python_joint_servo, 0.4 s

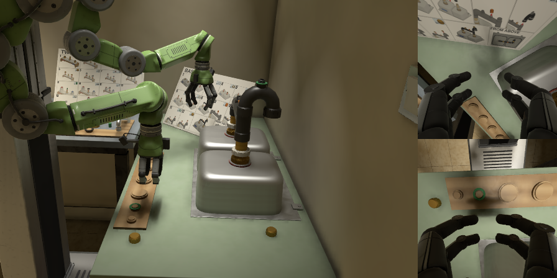R joints -25 -50 57 92 137 124 72, 298 -97 101, 0 0 -100, 2 100 0, 27, tips 19 -21 130, 18 21 131, -18 21 130, -18 -21 131. L joints 30 -17 73 52 128 137 -116, 438 404 185, 0 0 -100, 83 -56 0, 58, tips 19 37 146, 18 -37 146, -18 -37 147, -18 37 147. Torso joints 720. Base. Camera 424 -1051 637, 4 92 -38, 100 -2 5
right.servo_j([-0.430, -0.864, 1.002, 1.608, 2.389, 2.165, 1.263])
right.gripper.move(0.027)
right.move_thumb(0.019, -0.021, 0.130)
right.move_index(0.018, 0.021, 0.131)
right.move_middle(-0.018, 0.021, 0.130)
right.move_ring(-0.018, -0.021, 0.131)
left.servo_j([0.525, -0.299, 1.272, 0.901, 2.242, 2.387, -2.017])
left.gripper.move(0.058)
left.move_thumb(0.019, 0.037, 0.146)
left.move_index(0.018, -0.037, 0.146)
left.move_middle(-0.018, -0.037, 0.147)
left.move_ring(-0.018, 0.037, 0.147)
torso.move(0.720)
base.move(0.000, 0.000, 0.000)

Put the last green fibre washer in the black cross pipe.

right.servo_j([-0.434, -0.936, 0.817, 1.701, 2.522, 1.923, 1.391])
right.move_thumb(0.019, -0.021, 0.131)
right.move_middle(-0.018, 0.021, 0.131)
right.move_ring(-0.018, -0.022, 0.130)
left.servo_j([0.524, -0.297, 1.270, 0.900, 2.243, 2.386, -2.016])
left.move_middle(-0.018, -0.038, 0.147)
